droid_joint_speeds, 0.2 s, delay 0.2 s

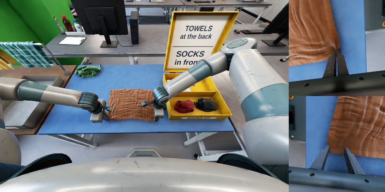R joints 90 21 -124 128 -114 64 22, 407 -80 20, 2 0 -100, 100 0 2, 49. L joints 84 54 -121 137 -125 69 2, 390 262 16, 7 0 -100, -100 0 -7, 5. Torso joints 741. Base. Head 0 54. Camera 128 1 656, 58 0 -81, 0 -100 0

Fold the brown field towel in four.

[-0.01, -0.04, -0.01, -0.03, 0.03, 0.03, 0.00, 0.64, 0.00, 0.00, 0.00, 0.00, 0.00, 0.00, 0.00, 0.97, 0.000, 0.000, 0.000, 0.00, 0.00, 0.00]
